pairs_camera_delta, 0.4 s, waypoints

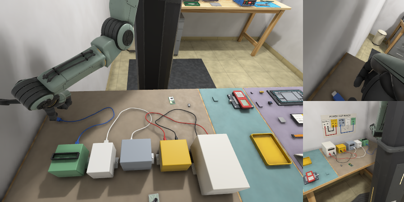R -412 50 616, -26 69 68, -10 -72 69, 14, tips 22 33 128, 23 80 130, 8 53 90, -13 48 79. Base. Camera 564, 3 -65 -76

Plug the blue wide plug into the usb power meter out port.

position x=-20 y=+41 z=+38 rotation rx=+3.6 ry=+0.4 rz=+0.8 grip=-1 thumb thumb_x=+0 thumb_y=+0 thumb_z=+0 index index_x=+0 index_y=+0 index_z=+0 middle middle_x=+0 middle_y=+0 middle_z=+0 ring ring_x=+0 ring_y=+0 ring_z=+0 | base forward=+0 left=+0 turn_left=+0.0
